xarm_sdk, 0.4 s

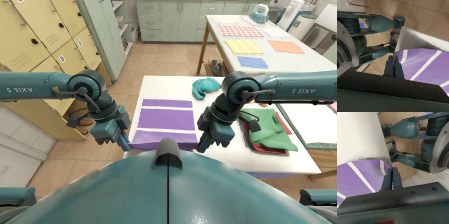R 258 -105 958, -28 25 -92, -95 3 30, 4. L 262 132 958, -30 -23 -92, 95 -4 -30, 3. Base. Head 0 52. Camera 105 0 1332, 62 0 -78, 0 -100 0
right.set_servo_cartesian([258.1, -104.6, 957.6, 161.9, 13.4, -96.1])
right.set_gripper_position(32)
left.set_servo_cartesian([262.5, 132.4, 958.0, -161.8, 13.5, 91.9])
left.set_gripper_position(23)
base.move(0.0, 0.0, 0.0)
head.move(-0.1, 51.6)

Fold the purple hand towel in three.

right.set_servo_cartesian([279.4, -105.7, 944.1, 155.8, 13.3, -97.6])
right.set_gripper_position(0)
left.set_servo_cartesian([284.1, 131.9, 942.7, -156.0, 13.2, 93.6])
left.set_gripper_position(0)
base.move(-0.1, -0.2, 0.0)
